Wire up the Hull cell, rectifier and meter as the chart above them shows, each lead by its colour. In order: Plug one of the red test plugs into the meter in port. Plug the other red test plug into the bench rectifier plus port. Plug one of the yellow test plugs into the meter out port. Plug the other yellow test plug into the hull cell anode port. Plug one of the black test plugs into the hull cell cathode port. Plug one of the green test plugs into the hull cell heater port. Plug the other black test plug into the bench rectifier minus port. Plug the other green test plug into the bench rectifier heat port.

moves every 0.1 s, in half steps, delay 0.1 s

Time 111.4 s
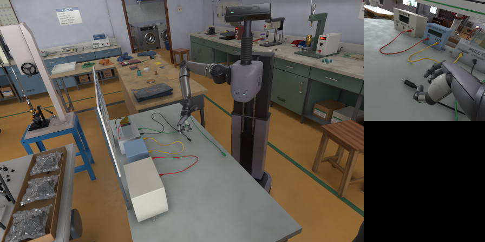C529 R492683541529583453415500448013t514521590i514558591m506537562r492534555e500603634

hold
R505520487
R511540475500498500500
R516552467
R513550469
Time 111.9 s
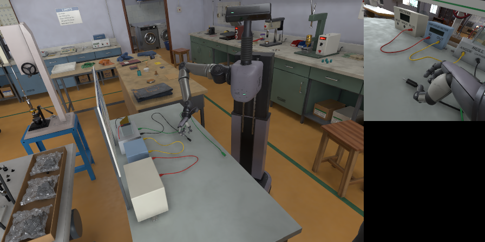C529 R493688538529583453415500447013t514521590i514558591m506537562r492534555e497607631

R513536477
R510524485
hold
hold
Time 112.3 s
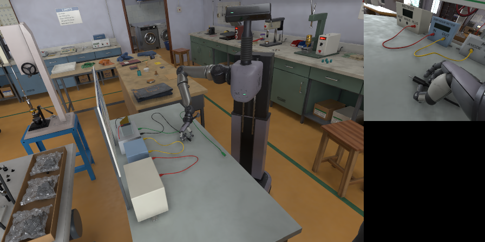C529 R495693535529583453415500447013t514521590i514558591m506537562r492534555e494610626

hold
hold
Rt501505500i501495500
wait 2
Ri500495500
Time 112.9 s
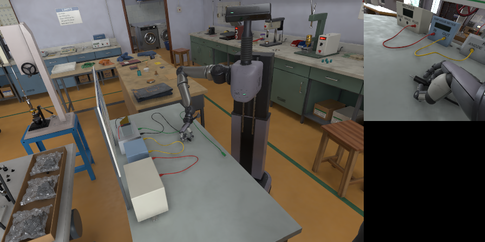C529 R495693535529583453415500447009t514524590i515554591m506537562r492534555e494610626

hold
Rt500501500i500496500
Rt500502500i501495500
Rt500503500i500497500
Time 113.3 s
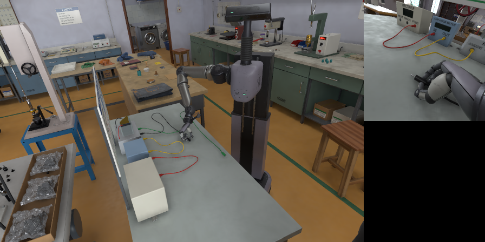C529 R495693535529583453415500447005t515526590i515550591m506537562r492534555e494610626

Rt500501499i500498499
Rt500506497i501494496m500500498r500500498
Rt501511494i502490493m500500497
Rt502513494i503488493r500500497
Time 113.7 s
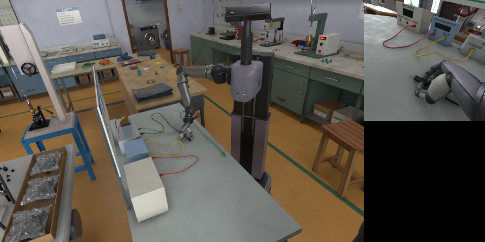C529 R495693535529583453415500447003t515527590i515548591m506537562r492534555e494610626

R500496498m500500497
R502490498m500500497r500500498
R502474498r500500498
R502456498m500500497r500500498
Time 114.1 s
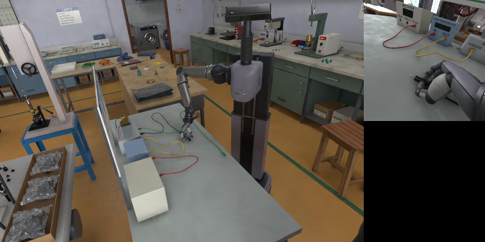C529 R495693535529583453415500447002t515528590i515547591m506537558r492534552e494610626

R500438498
R500430498m500500498r500500498
R500438498m500500498r500500498
R502460498
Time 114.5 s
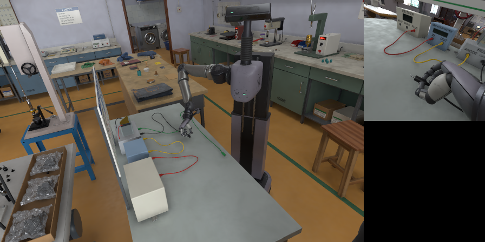C529 R494684535529583453415500447002t515528590i515547591m506537555r492534550e497607630

hold
Rm500501499r500501499
hold
hold
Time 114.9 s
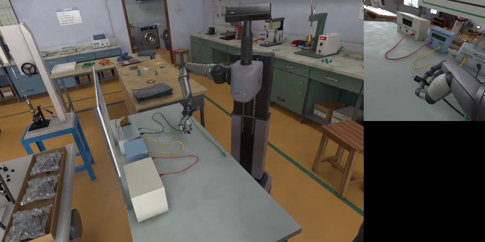C529 R494679535529583453415500447002t515528590i515547591m506538553r492534548e498605632

B501502499
Rr500501499 B504507495
B508515489
B513524483
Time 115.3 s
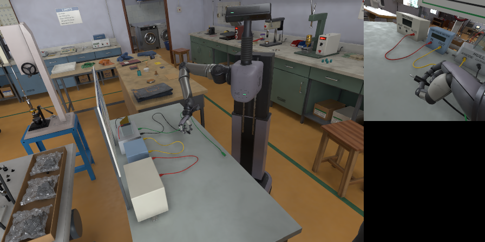C529 R495679534529583452415500448002t515528590i515547591m506538553r492535547e501605631

B518532478
B523539474
B527545469
B530551465
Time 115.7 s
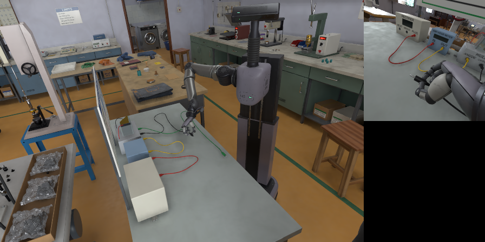C529 R500679525525583450411500455002t515528590i515547591m506538553r492536547e513605621

B532555462
B534558460
B536560458
B537562457
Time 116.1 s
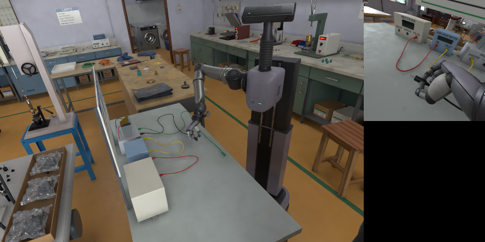C529 R506679511519583448406500465002t515528590i515547591m506538553r492536547e530605606

B538562457
B537561457
B535559459
B533556461
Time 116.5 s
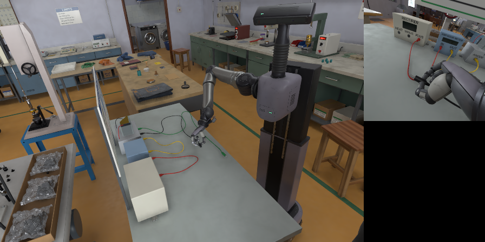C529 R510679497513583446403500476002t515528590i515547591m506538553r492536547e542605591

B531552464
B527546468
B523540472
B519534477
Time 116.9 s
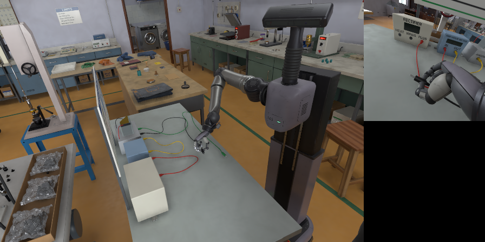C529 R513679483507583445401500487002t515528590i515547591m506538553r492536547e556605570

B515526482
B510518488
B506510493
hold
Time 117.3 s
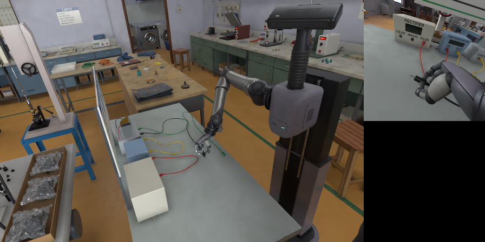C529 R513679478505583445400500490002t515528590i515547591m506538553r492536547e560605564

hold
hold
hold
hold
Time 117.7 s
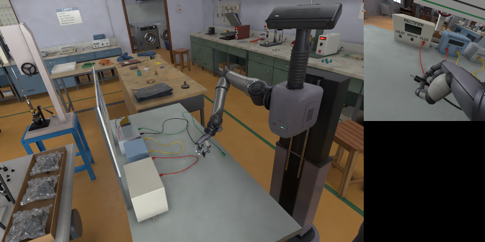C529 R513679479505583445400500491002t515528590i515547591m506538553r492536547e560605563

hold
hold
R490496483500514498500
R480494464500530496500
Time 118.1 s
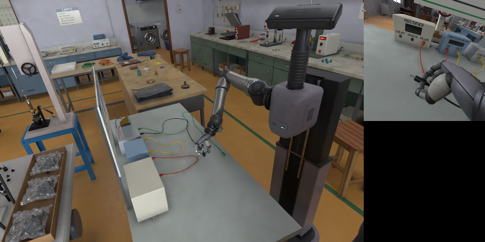C529 R513679478505583445400500491002t515528590i515547591m506538553r492536547e560605563

R464492440501546494500
R454492423503556494500
R441490411503560494500
R434492404501564494500
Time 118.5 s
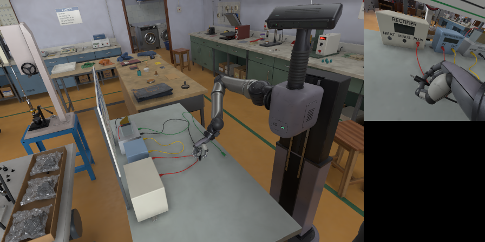C529 R505678467492583445402504520002t515528590i515547591m506538553r492536547e546613554

R428496404499564494500
R424500405499564494500e404552361
R421504409499564494500e423550359
R419510413499564494500
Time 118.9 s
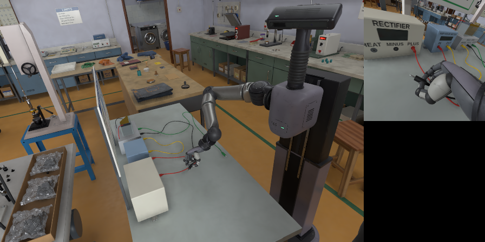C529 R494678454478583450414507550002t515528590i515547591m506538553r492536547e532619539

R418514423497564494500
R419518431497564494500
R428518444494564495500
R436520457494562495500
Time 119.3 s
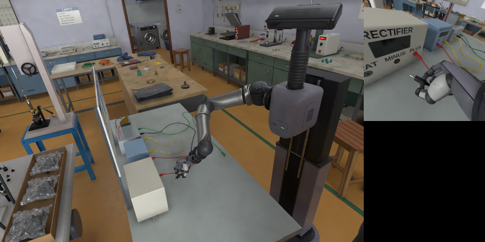C529 R479681442465584459438512577002t515528590i515547591m506538553r492536547e523626516

R449516468496556498500
R462514478496546498500
R479508486498530500500
hold
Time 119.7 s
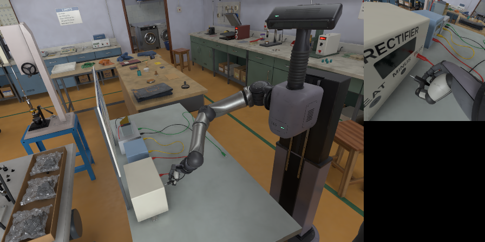C529 R470684436455584469466516593002t515528590i515547591m506538553r492536547e522629497

R498500498
hold
hold
R502498500
hold
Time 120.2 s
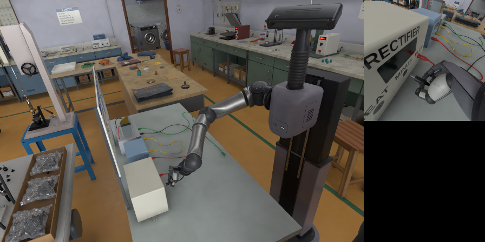C529 R469684436454584470468515593002t515528590i515547591m506538553r492536547e522630495

hold
R498498498500500498500
R496496498500500496500
R492496495501500494500
R490496495503500494500
R491496493
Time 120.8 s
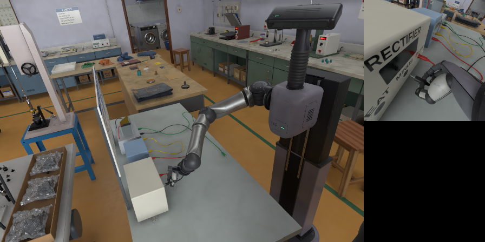C529 R469684436456585471468516593002t515528590i515547591m506538553r492536547e522629495

R491498493
R491498493
R490498495
R494498497
